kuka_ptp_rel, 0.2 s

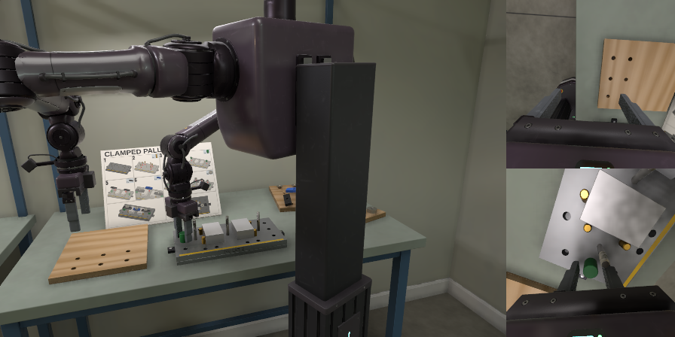R joints 74 -15 -115 70 -65 -7 79, 358 132 47, 0 0 -100, -99 -14 0, 39. L joints 99 90 -111 117 -79 -6 3, 346 410 194, 0 0 -100, 91 -40 0, 102. Torso joints 888. Base. Camera -537 547 525, 76 -59 -27, -62 -79 -2

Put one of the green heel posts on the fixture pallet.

R: PTP_REL {A1 -0.01, A2 -0.07, A3 -0.01, A4 -0.08, A5 -0.02, A6 0.03, A7 0.00}
R: GRIP(42.8)
L: PTP_REL {A1 -0.01, A2 0.03, A3 -0.01, A4 -0.05, A5 0.02, A6 0.01, A7 -0.08}
